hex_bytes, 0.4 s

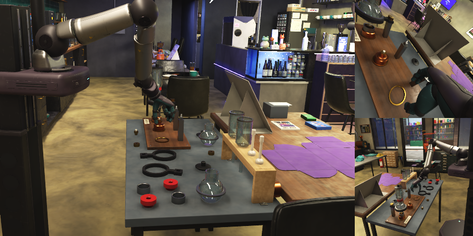R -54 424 1544, 1 100 2, 79 -2 61, 57, tips 15 10 124, 24 83 125, 6 83 125, -10 40 66, -21 39 59. Base. Camera 544, 1 26 97, 100 -3 0

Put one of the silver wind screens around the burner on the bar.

3DD5F48568107FBB9767B800800800800800800800800800800800800800800800800800800
